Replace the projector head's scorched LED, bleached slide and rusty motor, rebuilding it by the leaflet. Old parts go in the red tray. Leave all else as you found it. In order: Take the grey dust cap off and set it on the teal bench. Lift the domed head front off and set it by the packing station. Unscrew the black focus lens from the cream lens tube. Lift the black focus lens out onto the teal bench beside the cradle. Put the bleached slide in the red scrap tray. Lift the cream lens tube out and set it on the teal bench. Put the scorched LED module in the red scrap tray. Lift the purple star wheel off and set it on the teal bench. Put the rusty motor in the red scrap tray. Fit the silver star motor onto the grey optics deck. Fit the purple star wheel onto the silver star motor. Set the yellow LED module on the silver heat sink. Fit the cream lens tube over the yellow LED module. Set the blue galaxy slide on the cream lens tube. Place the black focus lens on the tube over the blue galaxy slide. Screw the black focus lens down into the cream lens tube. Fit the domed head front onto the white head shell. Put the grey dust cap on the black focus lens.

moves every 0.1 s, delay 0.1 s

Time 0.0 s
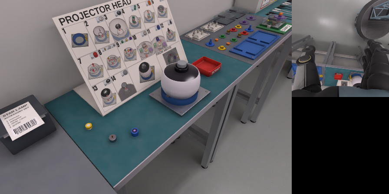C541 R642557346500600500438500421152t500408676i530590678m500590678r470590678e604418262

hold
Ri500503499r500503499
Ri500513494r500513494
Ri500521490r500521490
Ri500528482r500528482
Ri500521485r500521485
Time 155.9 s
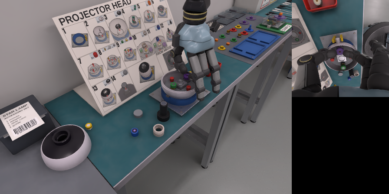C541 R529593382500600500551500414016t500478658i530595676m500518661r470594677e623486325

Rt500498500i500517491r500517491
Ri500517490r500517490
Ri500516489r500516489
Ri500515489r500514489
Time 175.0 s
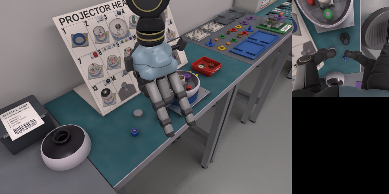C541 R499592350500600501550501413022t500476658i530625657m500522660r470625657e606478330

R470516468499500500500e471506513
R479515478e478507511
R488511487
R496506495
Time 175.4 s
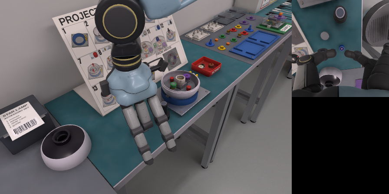C541 R488599338501600501550500413022t500476658i530625657m500522660r470625657e592480336

R499502498
hold
hold
R501504499
R501508499
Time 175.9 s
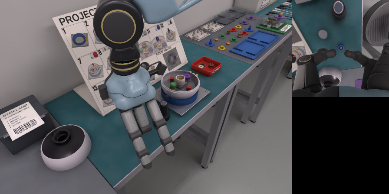C541 R487599338500600500550500413022t500476658i530625657m500522660r470625657e592480336

R501513498
R501514498
R501513498e500510504
R500509500t500502500m500499500e501508503
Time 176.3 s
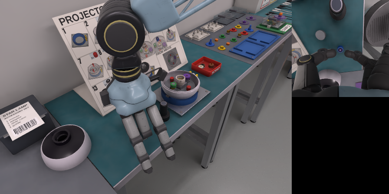C541 R488604337500600500550500413022t500476658i530625657m500522660r470625657e591483338

R500504500t500505500m500495500
hold
Rt500504500m500495500
Rt500504500m500495500
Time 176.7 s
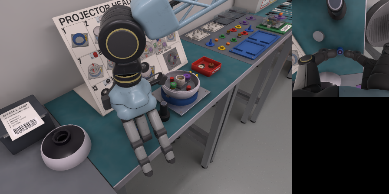C541 R488606337500600500550500413014t500480658i530625657m500518660r470625657e591484338

Rt500499500m500499500
Rt500500498i500498502m500497498r500499501
R500501500t500501498i500493506m500496497r500496504
Rt500503498m500495498r500494505
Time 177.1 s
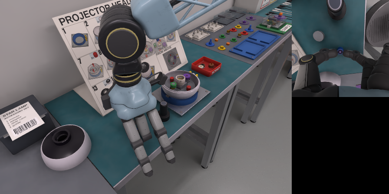C541 R488606337500600500550500413013t500480658i530624657m500517660r470624657e591484338

R500499500t500504498i500492506m500495498r500492506
R501493501i500492506m500494498r500492506
R503486503t500505498i500492506m500493497r500492506
R510476511i500492505r500492505
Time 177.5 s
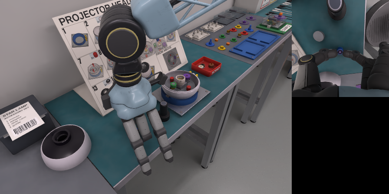C541 R488605337500600500550500413013t500480658i530616664m500516660r470616664e591483338

R519470521i500492505m500492497r500492505e526488487
R528468530i500492505r500492505e534490484
R532471535i500492505m500492496r500492505e534492483
R534474538i500492505r500492505e532493483
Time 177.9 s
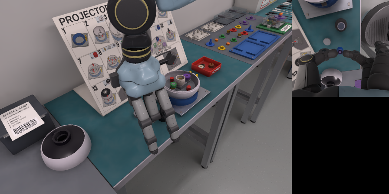C541 R496592347500600500550500413013t500480658i530605671m500516660r470606671e604477331

R535476539i500494503r500493504e530495484
R537477540e527496485
R536479540500499500500e524498486
R534482538i500497501r500498501e520500489
